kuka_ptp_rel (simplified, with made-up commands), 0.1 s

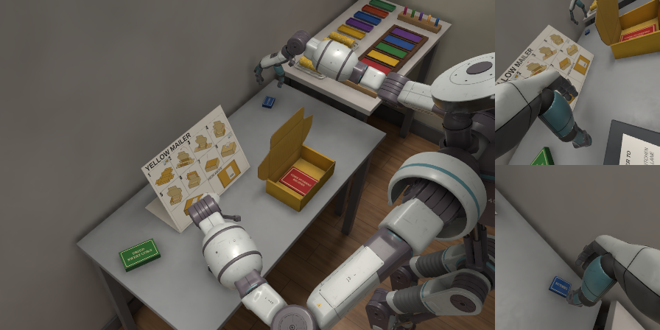R joints 77 28 -33 58 49 -66 -10, 966 -309 126, -1 -1 -100, 94 33 -1, 68, tips 21 14 153, 30 102 155, 6 103 154. L joints 44 67 -26 102 86 -57 -32, 662 427 125, 6 2 -100, -68 74 -2, 98, tips 22 1 153, 30 -117 154, 6 -118 154. Torso joints 485. Base. Camera -56 1109 1528, 42 -51 -75, -78 -63 0

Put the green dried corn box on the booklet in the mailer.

R: PTP_REL {A1 0.02, A2 -0.02, A3 0.00, A4 -0.09, A5 0.02, A6 0.03, A7 -0.06}
R: GRIP(68.3)
L: PTP_REL {A1 2.38, A2 -1.53, A3 -0.28, A4 -4.60, A5 -0.70, A6 -1.31, A7 -0.21}
L: GRIP(98.6)
